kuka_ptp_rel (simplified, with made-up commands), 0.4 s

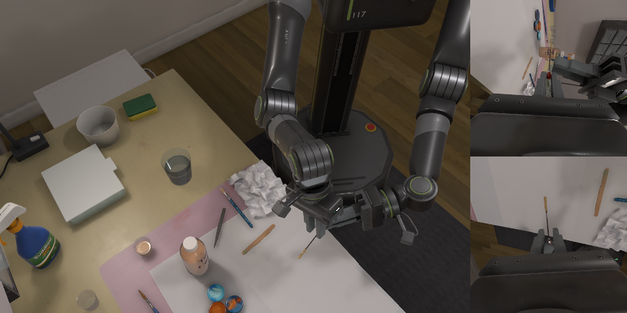R joints 48 19 76 25 -109 58, 666 -265 882, 22 10 -97, -72 -65 -23, 16. L joints 58 -16 28 77 -55 -2, 646 -233 868, 13 -97 -22, -1 -22 97, 9. Torso joints 641. Camera 1043 -421 1709, -58 0 -81, 8 100 -6

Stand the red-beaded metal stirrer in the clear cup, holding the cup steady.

R: PTP_REL {A1 -10.80, A2 2.46, A3 21.20, A4 -6.63, A5 -2.66, A6 2.73}
R: GRIP(56.3)
L: GRIP(5.9)
